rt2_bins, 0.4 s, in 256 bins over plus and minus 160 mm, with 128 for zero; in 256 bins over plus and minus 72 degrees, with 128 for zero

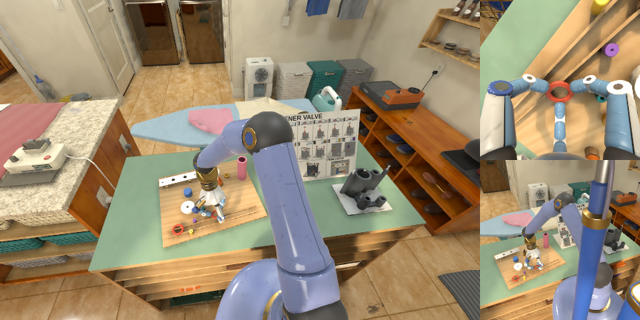R 439 178 13, -23 -6 -97, 89 40 -24, 36, tips 0 -27 132, 22 13 132, -23 13 132. Base. Camera 20 140 749, 69 -9 -72, -13 -99 0

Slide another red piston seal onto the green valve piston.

0 129 114 148 128 128 128 197 128 129 128 128 128 128 129 128 128 128 128 128
